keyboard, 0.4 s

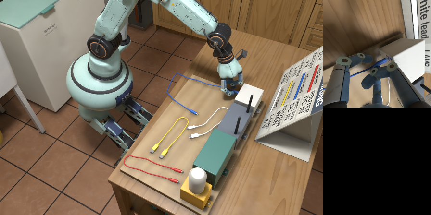R 266 912 864, 34 93 -16, 13 -21 -97, 24, tips 0 -20 139, -18 -10 95, -17 10 143. Base. Camera 1825, -2 76 65, 100 3 0

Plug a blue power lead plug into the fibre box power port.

> a2 r1 w1 x10 thumb 0 9 -7 index 9 5 19 middle 5 -4 -10
